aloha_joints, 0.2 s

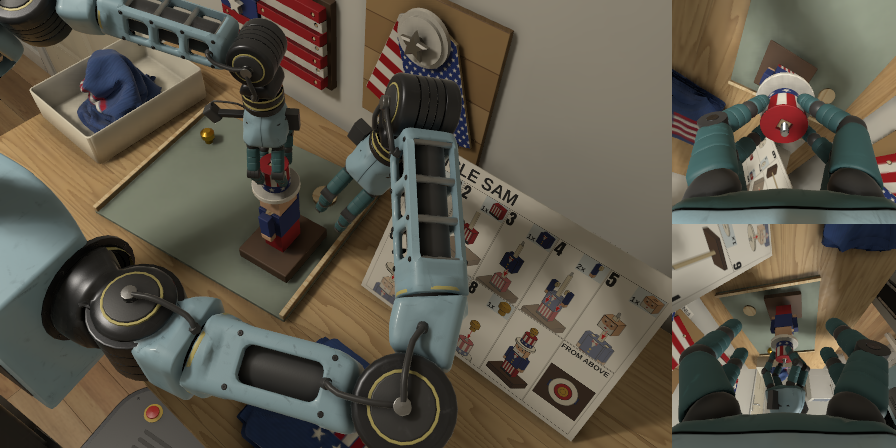R joints 90 83 -68 114 -65 94 45, 401 -298 300, 7 37 -93, -99 17 0, 87, tips 19 -52 131, 19 51 131, -19 51 131, -19 -52 132. L joints 114 -11 -108 69 -59 78 98, 430 -127 226, 0 -1 -100, 90 44 -1, 26, tips 20 20 130, 19 -22 130, -19 -24 131, -19 24 131. Torso joints 701. Base. Camera -70 -560 935, 51 32 -80, 53 -85 -1
[1.997, -0.189, -1.889, 1.198, -1.025, 1.370, 1.718, 0.24, 0.020, 0.020, 0.130, 0.019, -0.022, 0.130, -0.019, -0.024, 0.131, -0.019, 0.024, 0.131, 1.569, 1.453, -1.193, 1.989, -1.132, 1.642, 0.791, 0.78, 0.019, -0.052, 0.131, 0.019, 0.051, 0.131, -0.019, 0.051, 0.131, -0.019, -0.052, 0.132, 0.701, 0.000, 0.000, 0.000]

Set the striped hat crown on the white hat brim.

[1.994, -0.189, -1.890, 1.197, -1.025, 1.369, 1.717, 0.30, 0.020, 0.025, 0.130, 0.019, -0.026, 0.130, -0.019, -0.029, 0.131, -0.019, 0.029, 0.131, 1.569, 1.453, -1.193, 1.988, -1.132, 1.643, 0.791, 0.78, 0.018, -0.051, 0.131, 0.019, 0.051, 0.131, -0.019, 0.052, 0.131, -0.019, -0.051, 0.132, 0.701, 0.000, 0.000, 0.000]
